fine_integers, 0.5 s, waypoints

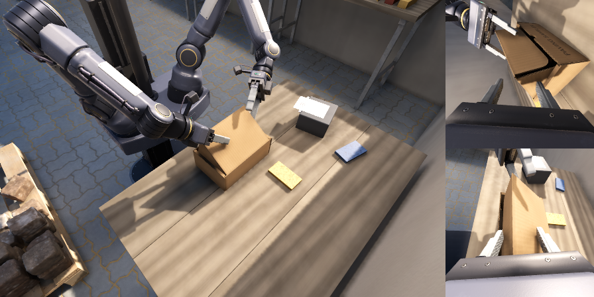R 462 -23 131, 20 71 -67, 95 1 30, 67. L 473 118 147, 43 -81 -39, -10 39 -91, 66. Base. Camera 840 -349 706, -45 42 -79, 69 72 -1
46211,-2332,13088,-16979,-19611,-10433,6719,47258,11809,14672,-4612,23389,-15021,6600,0,0,0

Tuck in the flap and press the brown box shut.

45768,-2321,12359,-17149,-19542,-10268,6624,47308,11839,14670,-4614,23394,-15014,6600,16,11,3
